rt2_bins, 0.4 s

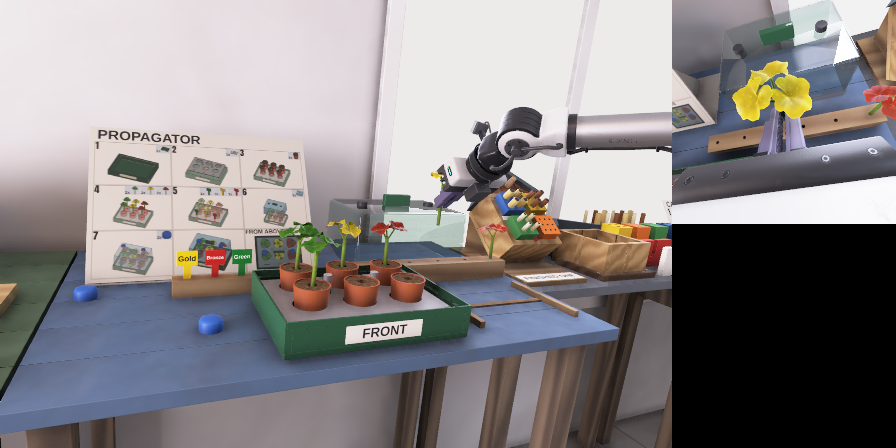R 919 72 173, 76 18 -63, 22 -98 -1, 6. Base. Camera 82 436 301, 96 -17 -21, -16 -98 8

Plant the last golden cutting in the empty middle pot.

0 79 175 151 128 128 128 240 128 128 128
